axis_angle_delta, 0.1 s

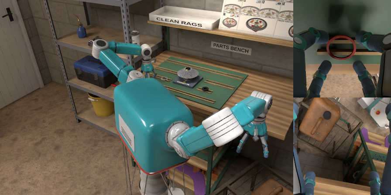R 294 -383 1002, 0 0 -100, 0 100 0, 126, tips 0 -73 123, 72 0 123, 0 72 123, -72 0 123. L 244 511 893, 0 -1 -100, 96 -29 0, 50, tips 0 32 123, 32 0 123, 0 -32 123, -32 0 123. Base. Camera -417 -983 1824, 33 77 -55, 90 -44 -7

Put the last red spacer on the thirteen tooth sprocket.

right position: 0.0 0.0 0.0; index: 0.0 0.0 0.0; ring: 0.0 0.0 0.0
left position: 0.0 0.0 -1.2; gripper: 5.0; thumb: 0.0 0.0 0.1; index: 0.0 0.0 0.0; middle: 0.0 0.0 0.0; ring: 0.0 0.0 0.0
base: 0.0 0.0 0.0
